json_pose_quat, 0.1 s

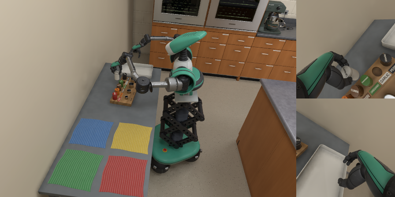R 470 -363 169, -1 0 -100, 98 -18 -1, 50, tips 15 14 124, 24 79 126, 7 79 125, -10 41 66, -22 39 60. L 584 -23 176, 0 1 -100, -94 34 0, 33, tips 16 -22 124, 24 -69 125, 7 -70 125, -10 -43 56, -22 -42 51. Base. Camera 235 1560 1190, 3 -78 -62, -99 -9 7
{"right": {"position": [0.470, -0.363, 0.169], "rotation": [0.001, -0.768, -0.640, 0.003], "gripper": 0.050, "thumb": [0.015, 0.014, 0.124], "index": [0.024, 0.079, 0.126], "middle": [0.007, 0.079, 0.125], "ring": [-0.010, 0.041, 0.066], "little": [-0.022, 0.039, 0.060]}, "left": {"position": [0.584, -0.023, 0.176], "rotation": [0.002, -0.574, 0.819, 0.002], "gripper": 0.033, "thumb": [0.016, -0.022, 0.124], "index": [0.024, -0.069, 0.125], "middle": [0.007, -0.070, 0.125], "ring": [-0.010, -0.043, 0.056], "little": [-0.022, -0.042, 0.051]}, "base": [0.000, 0.000, 0.000]}

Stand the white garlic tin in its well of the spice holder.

{"right": {"gripper": 0.051, "index": [0.024, 0.080, 0.126], "little": [-0.021, 0.039, 0.060]}, "left": {"position": [0.567, -0.060, 0.174], "rotation": [0.003, -0.548, 0.836, 0.002], "gripper": 0.018, "thumb": [0.017, -0.040, 0.119], "index": [0.023, -0.062, 0.123], "middle": [0.006, -0.061, 0.122], "little": [-0.021, -0.042, 0.051]}}
